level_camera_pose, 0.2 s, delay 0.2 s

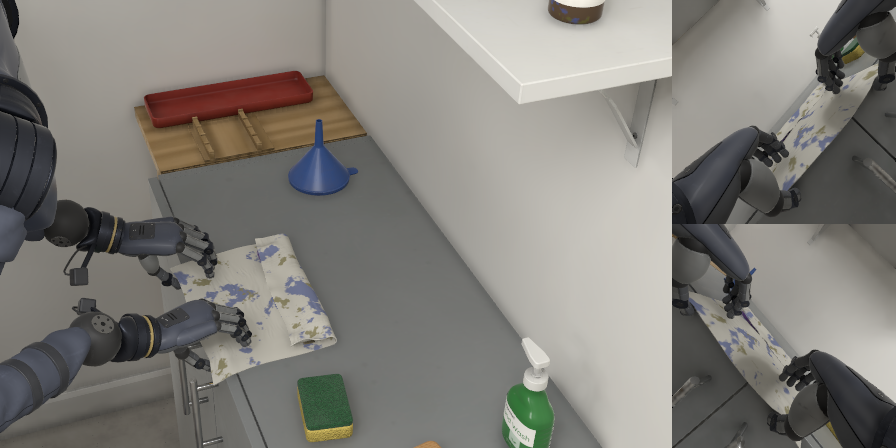R -161 1059 1096, 48 86 18, 66 -49 57, 46, tips 15 17 124, 21 77 125, 4 77 125, -13 77 122, -28 80 109. L -223 1059 1265, 48 86 17, -87 49 1, 46, tips 15 -16 125, 21 -77 125, 4 -77 125, -13 -78 122, -28 -79 109. Base. Camera 1067, 1 60 80, 100 -1 0
R460765524548586518566451557046t500500500i500500500m500500500r500500500l500500500 L444765566548586517413549501046t500500500i500500500m500500500r500500500l500500500 B500500500

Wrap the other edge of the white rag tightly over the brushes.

R460760524548586518566451557046t500499500r500499500 L445760566548586517413549501046r500499500
